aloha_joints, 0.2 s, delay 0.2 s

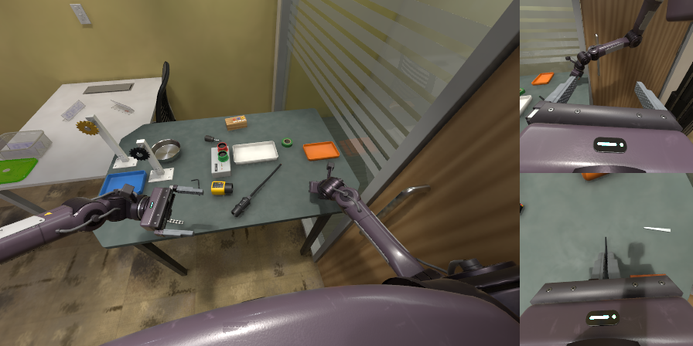R joints 1 29 -10 82 -13 -46 -132, 557 -371 16, 55 -18 -82, -31 -95 0, 5. L joints 72 63 -109 96 -9 66 -139, 406 113 263, -24 -97 -8, -97 24 -9, 110. Torso joints 944. Base. Head -11 52. Camera 129 -14 748, 61 -12 -79, -20 -98 0
[1.256, 1.102, -1.896, 1.682, -0.150, 1.156, -2.428, 1.00, 0.022, 0.511, -0.177, 1.424, -0.226, -0.801, -2.296, 0.05, 0.944, 0.000, 0.000, 0.000, -0.200, 0.902]

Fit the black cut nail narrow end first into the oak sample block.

[1.256, 1.102, -1.896, 1.683, -0.150, 1.155, -2.428, 1.00, 0.010, 0.520, -0.153, 1.474, -0.260, -0.837, -2.276, 0.00, 0.944, 0.000, 0.000, 0.000, -0.202, 0.901]
